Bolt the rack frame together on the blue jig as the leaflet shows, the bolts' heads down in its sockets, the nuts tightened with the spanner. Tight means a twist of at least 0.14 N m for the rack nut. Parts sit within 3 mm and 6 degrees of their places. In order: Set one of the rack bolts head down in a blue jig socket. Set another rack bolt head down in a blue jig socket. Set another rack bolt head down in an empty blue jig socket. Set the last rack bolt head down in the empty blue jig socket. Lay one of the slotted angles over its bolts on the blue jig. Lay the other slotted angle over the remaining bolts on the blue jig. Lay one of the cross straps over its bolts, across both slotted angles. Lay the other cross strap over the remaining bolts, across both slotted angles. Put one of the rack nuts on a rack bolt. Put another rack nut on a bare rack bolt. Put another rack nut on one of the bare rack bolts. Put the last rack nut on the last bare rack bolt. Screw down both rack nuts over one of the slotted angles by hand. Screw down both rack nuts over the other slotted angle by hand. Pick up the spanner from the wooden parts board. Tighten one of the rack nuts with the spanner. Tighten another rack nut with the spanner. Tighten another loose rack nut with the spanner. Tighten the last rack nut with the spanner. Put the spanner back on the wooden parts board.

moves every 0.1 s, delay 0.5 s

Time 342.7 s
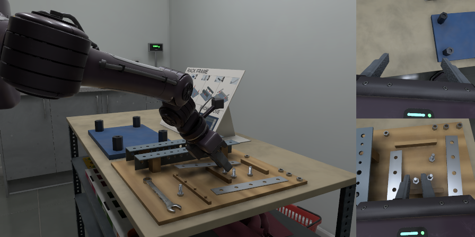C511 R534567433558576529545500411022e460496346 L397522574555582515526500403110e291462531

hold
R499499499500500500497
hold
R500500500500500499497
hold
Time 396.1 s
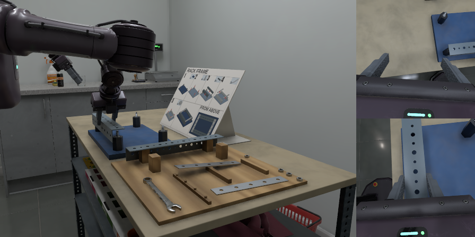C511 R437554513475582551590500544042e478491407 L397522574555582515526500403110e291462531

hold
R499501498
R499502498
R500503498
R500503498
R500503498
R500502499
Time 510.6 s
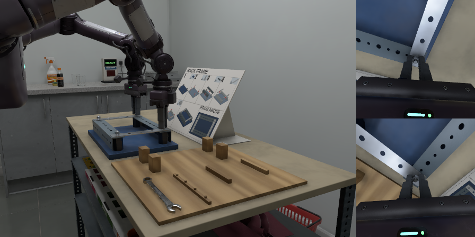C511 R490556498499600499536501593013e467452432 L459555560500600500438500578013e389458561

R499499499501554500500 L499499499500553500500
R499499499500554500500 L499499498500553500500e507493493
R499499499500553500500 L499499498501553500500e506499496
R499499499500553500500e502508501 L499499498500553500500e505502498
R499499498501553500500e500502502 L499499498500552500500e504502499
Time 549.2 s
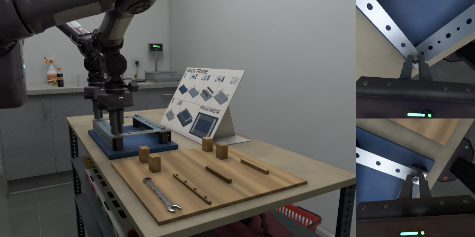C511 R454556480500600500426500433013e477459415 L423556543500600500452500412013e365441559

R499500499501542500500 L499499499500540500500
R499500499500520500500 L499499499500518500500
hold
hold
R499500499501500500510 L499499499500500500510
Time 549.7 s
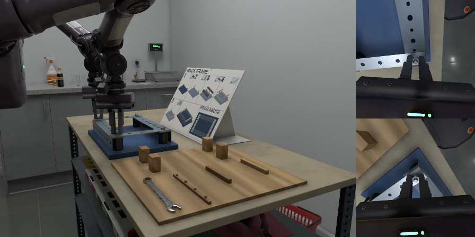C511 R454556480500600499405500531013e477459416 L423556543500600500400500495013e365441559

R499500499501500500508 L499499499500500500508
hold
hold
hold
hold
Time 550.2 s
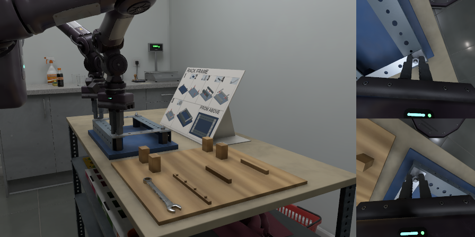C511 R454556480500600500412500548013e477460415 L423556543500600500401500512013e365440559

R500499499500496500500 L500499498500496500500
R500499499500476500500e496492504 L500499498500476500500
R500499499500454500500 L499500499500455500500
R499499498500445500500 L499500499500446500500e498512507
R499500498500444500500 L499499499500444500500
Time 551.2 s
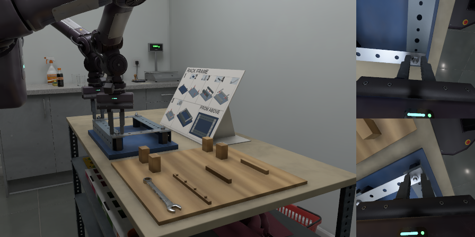C511 R454556480500600499405500470021e475454417 L423556543500600499422500437021e363445562

R499499499500444500500 L499499499500444500500
R499499499500443500500e489486506 L500499499500444500500
R500499498501443500500 L500499498500443500500
R500499498501444500500e488486506 L499499498500443500500e499509503
R500500499500444500500 L499499499500444500500
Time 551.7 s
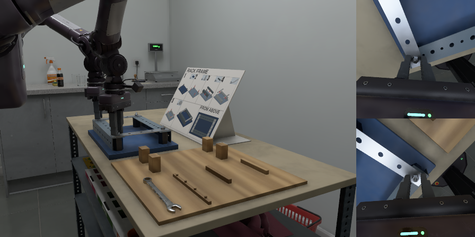C511 R454556480500600500483500401021e470446419 L423556543500600500520500402021e362450564

R499500499500444500500 L499500499500444500500
R499499499500443500500e485487507 L500500499501443500500
R500499499500443500500 L500499499500443501500
R500499498500444500500e493494504 L499499498500444500500e503498499
R499499498500444501500e500500501 L499499499500444500500
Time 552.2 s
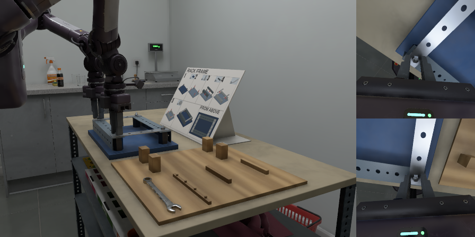C511 R454556480500600500579500439021e464438422 L423556542500600500596499472021e360454566

R500500498500444501500e500500501 L500499499500443500500
R500500499501444500500e500501501 L500499498500443500500e504498499
R499499500501443500500e500501501 L499499499500444500500
R499499499500443500500e500501502 L499499499500444500500
R500499498500448500497 L499499499500447500497
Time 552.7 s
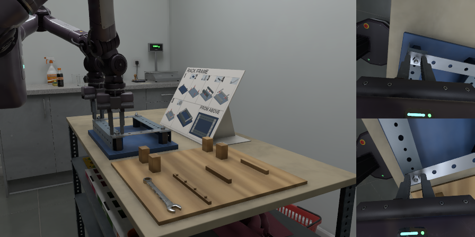C511 R454556480500600500590500543021e458433424 L423556543500600500569500573021e360455567

R500500499500468500496 L500499499500467500500
R499500499500489500500 L500499498500489500496
hold
R500499498 L499499498500501500497
R500499498500500500497
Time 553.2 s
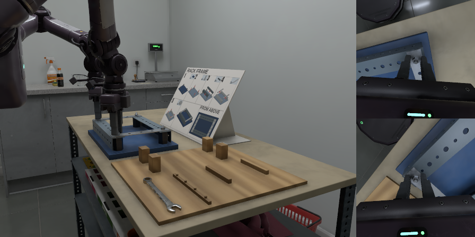C511 R454556480500600500507500600021e457432425 L423556543500600500469500595021e360456567

L499500499500500500497
R499500499500500500497
hold
hold
R499500499500504500500 L500500499500504500500
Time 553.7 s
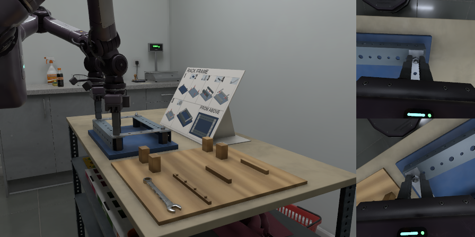C511 R454556480500600500497500600014e456431425 L423556543500600500461500592014e360456567

R499500499500525500500 L500500499500524500496
R499500499501546500496 L500500499500546500509
R500500499501554500509 L500500499501555500500
R500500499500556500500 L500500498501557500500
R499500499500557500500 L500500498500557500500
R499500498500557500500e513514495 L500500498500557500500
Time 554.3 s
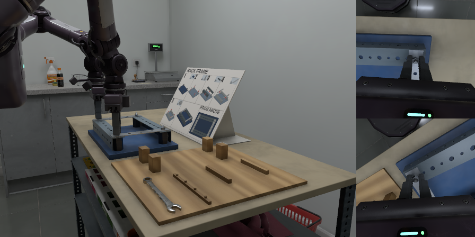C511 R454556480500600499505501600013e458433425 L423556543500600500468500595012e360456567

R499500498501556500500 L499500498500557499500
R499500498500556500500 L499500498499558499500e501497498
R499500498500557500500 L499500498500558500500
R499500498500557500500e510515497 L499500498500557500500
R499500498500556500500 L499500498500557500500
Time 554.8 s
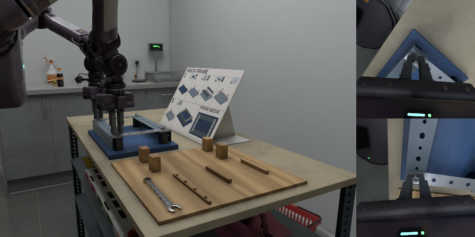C511 R454556480500600500589500545013e466440421 L423556543499600500565500576013e362451565

R499500498500556500500 L499500498500557500500
R498500498500557500500e508514497 L499500498500557500500
R498500499500557501500 L499500498500557500500
R498500499500556501500 L499500498500557500500
R498500499500556500500e506514498 L499500498500556500500e506492495
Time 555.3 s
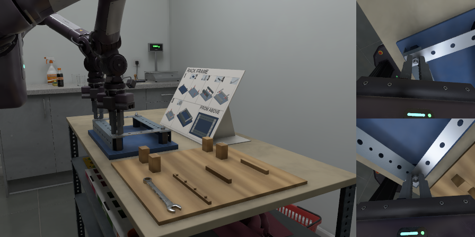C511 R454556480500600500581500442013e472448418 L423556543500600500597500476013e363447563

R498500499500556500500 L498500498500556500500
R498500499500556500500 L498500498500557500500e502501501
R498500499501556500500e502504499 L498500498500556500500
R498500499501556500500e500500500 L498500498499556500500e503501500
R498500499500557501500e500501501 L499500499500557500500e503502501
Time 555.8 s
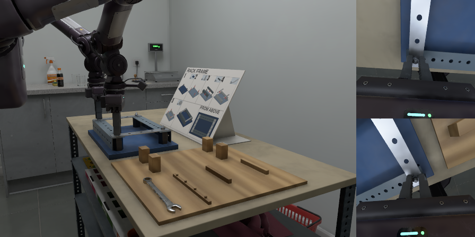C511 R454556480500600500486500401013e476456416 L423556543500600500523500403013e365441560

R499500499500557501500e499500502 L499500499500557501500
R499500499500556500500 L499500499500556501500e504502501
R499500499501552500500 L499500499500552500500
R499500500500532500500 L499500499500532500500
R499500499500511501500 L499500499500511500500
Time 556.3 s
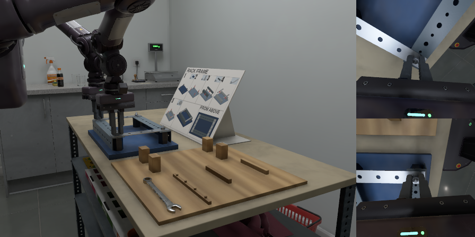C511 R454556480501600500406501466013e477459416 L423556543501600500424500435013e365441559

L499500499500502500500
hold
R499500499500500500510 L499499499500500500510
R499500499500500500508 L499499499500500500508
hold
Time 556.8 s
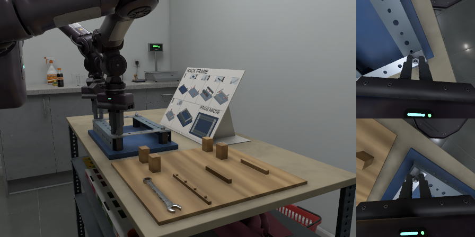C511 R454556480500600499412501547013e478462415 L423556543500600500401500512013e366440559

hold
hold
R500499499
R500499499500496500500 L500499499500496500500
R500499499500475500500e497493502 L500500498500475500500e500508505
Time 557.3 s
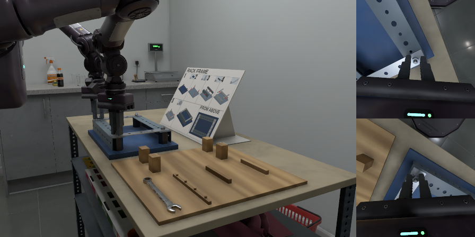C511 R454556480500600499412500548014e478462415 L423556543500600500401500513021e366440559

R500499499501454500500 L499500498500454500500
R499499499501445500500e495487502 L499499499500445500500
R499500499500444500500 L500499499501444500500
R499500498500444500500 L499499499501444500500
R500499498500444500500e493485504 L500499499500443500500
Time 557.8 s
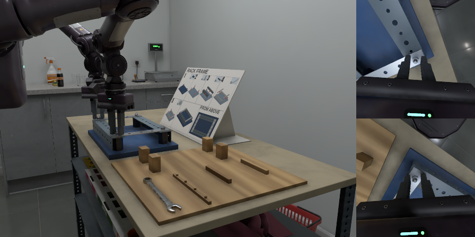C511 R454556480500600499405500532021e478461416 L423556542500600499400500496021e365441560

R500499498500443500500 L499499499500443500500
R500499499500443500500 L499499499500444500500e498512506
R500500499501444500500 L500499499500444500500
R499500499501444500500e491485504 L500500499500443500500
R499499498500443500500 L500499498501443500500
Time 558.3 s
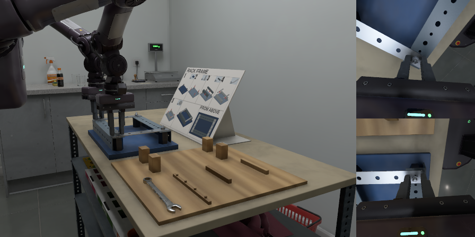C511 R454556480500600500426500433021e475453417 L423556543500600500456500410021e363446563

R500499498500443500500 L499499498501444500500
R500499499500444500500e490487505 L499499499500444500500
R499499499500444500500 L500499499500443500500
R499499499501444500500e487486506 L499499499500443500500e501508503
R500500499501444500500 L500499499500444500500
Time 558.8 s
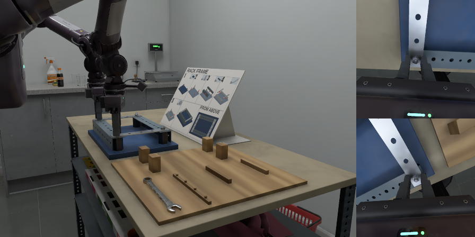C511 R454556480500600500526500404021e470445419 L423556543500600500560500420021e361451565

R500499498500444500500 L499500498500444500500
R499499498500443500500e485488508 L499499498500444500500e504497499
R500500499500443500500e488491507 L499499499500443500500
R499500499500444500500e494497504 L500499499500443500500
R499499499500444501500e500500501 L500499499500444500500e504498499
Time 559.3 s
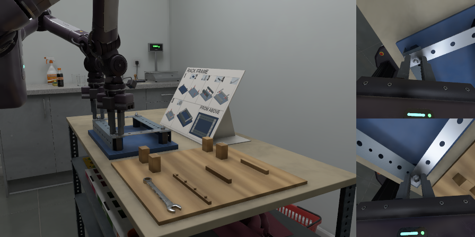C511 R454556480500600500598500478021e463437422 L423556543500600500599500516021e360455567

R500499498500443501500e501501501 L500499499500444500500
R500500498500444500500e500501501 L500499498500444500500
R499500498500448500497 L499500498500447500497
R499499499500467500496 L498499499500467500496
hold
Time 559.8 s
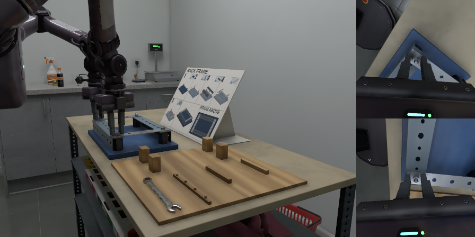C511 R454556480500600500564500577021e458433425 L423556543500600500532500595021e360455567

hold
R500500499501500500497 L501499498500500500500
L500499499500500500497
R500499499500500500497
L499499499500500500497
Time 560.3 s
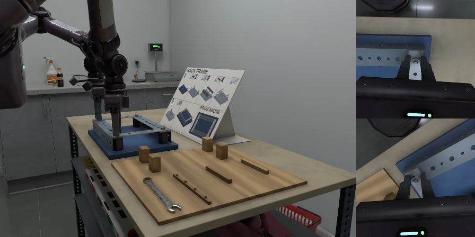C511 R454556480500600500497500600017e456432425 L423556543500600500461500592021e360457567

hold
hold
R499499499500504500500 L500500498500504500500
R499499499500525500496 L500500498500524500500
R499499499500546500509 L499500498500546500496
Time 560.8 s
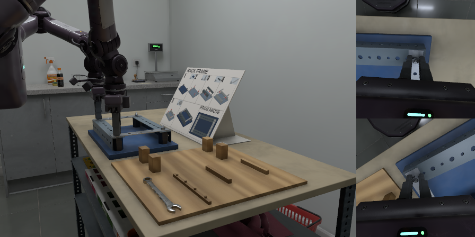C511 R454556480500600500497500600013e456432425 L423556543500600500461500592013e360457567

R499499499501555500500 L499500498500555500509
R499499499501556500500 L499500498500556500500
R499499499500556500500 L499500498500557500500
R499499498500557500500e512513496 L499500498500557500500
R499499498501557500500 L499500498500556500500
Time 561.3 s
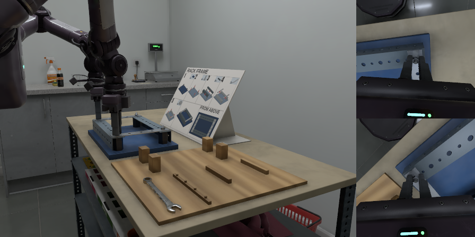C511 R454556480500600499533501594012e460434424 L423556543500600500496500600012e360455566

R499499498500556500500 L499500498500556500500
R499499498500556501500 L499500498500557500500e504494497
R499499498500557500500 L499500498500557500500
R499499498500557500500e508514498 L499500498500556500500
R498499498500556500500 L499500498500556500500
